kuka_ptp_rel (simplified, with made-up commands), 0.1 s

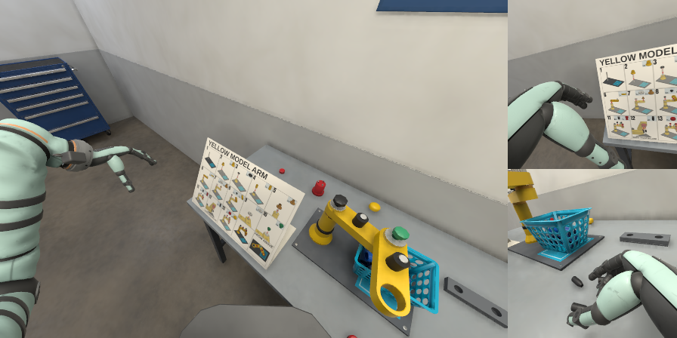R joints -49 15 50 87 147 -100 -9, 14 -472 43, 34 74 -58, 91 -42 0, 36, tips 12 8 106, 15 73 107, 4 40 82. L joints 23 49 20 122 114 -121 75, 418 308 310, -3 -42 -91, -100 9 0, 81, tips 13 10 103, 18 -89 104, 3 -90 105. Torso joints 299. Base. Head 2 40. Camera 111 2 632, 72 2 -70, 3 -100 0

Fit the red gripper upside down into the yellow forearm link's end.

R: GRIP(80.6)
R: SET_thumb({thumb_x 0.5, thumb_y -1.8, thumb_z -0.6})
R: SET_index({index_x 0.4, index_y 1.0, index_z -0.6})
R: SET_middle({middle_x 1.2, middle_y 8.3, middle_z 0.6})
